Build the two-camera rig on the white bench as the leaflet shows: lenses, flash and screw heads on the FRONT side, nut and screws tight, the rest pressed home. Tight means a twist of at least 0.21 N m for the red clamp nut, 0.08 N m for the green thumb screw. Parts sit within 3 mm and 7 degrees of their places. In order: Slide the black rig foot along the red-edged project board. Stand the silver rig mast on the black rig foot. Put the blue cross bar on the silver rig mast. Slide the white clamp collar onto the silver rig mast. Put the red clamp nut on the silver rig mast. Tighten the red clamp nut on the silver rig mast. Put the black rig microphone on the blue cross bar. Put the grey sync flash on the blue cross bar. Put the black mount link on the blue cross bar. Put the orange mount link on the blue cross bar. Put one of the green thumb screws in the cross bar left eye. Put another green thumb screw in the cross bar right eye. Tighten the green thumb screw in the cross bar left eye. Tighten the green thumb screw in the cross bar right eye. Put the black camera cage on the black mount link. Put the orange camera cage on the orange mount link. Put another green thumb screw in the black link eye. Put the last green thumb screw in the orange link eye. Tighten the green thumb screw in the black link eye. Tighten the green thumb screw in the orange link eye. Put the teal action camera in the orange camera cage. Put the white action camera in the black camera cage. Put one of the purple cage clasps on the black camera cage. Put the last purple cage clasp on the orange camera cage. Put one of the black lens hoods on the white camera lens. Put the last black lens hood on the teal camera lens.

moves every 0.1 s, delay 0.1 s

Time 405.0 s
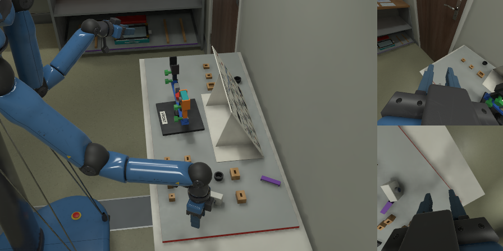C544 R509812464500600501465501406040e430748475 L436765680557545569577500436030e355767584

B527545502
B528547502
B527544502
B523536501
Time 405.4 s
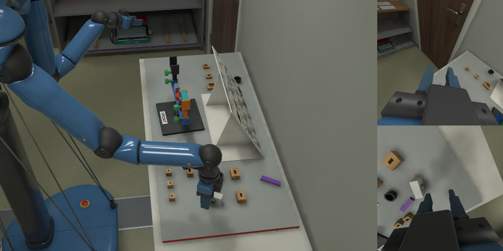C544 R518812486500600500466500406040e439748496 L444766702556545569577500437030e364767604

B515523500
L498494491 B506510500
hold
hold
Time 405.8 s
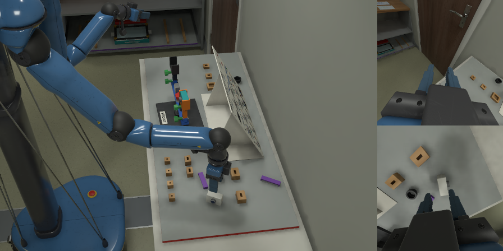C544 R524812499500600500466500406040e445748509 L450766715556545569578500437030e370767617

hold
hold
hold
hold
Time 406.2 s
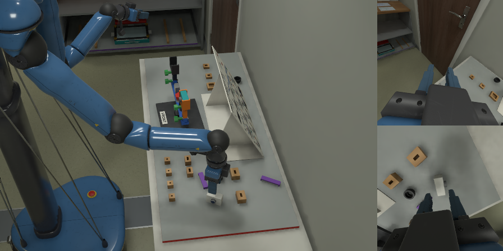C544 R523812498500600500466500406040e445748508 L449765713556545569578500437030e369767616

hold
hold
hold
R501514499
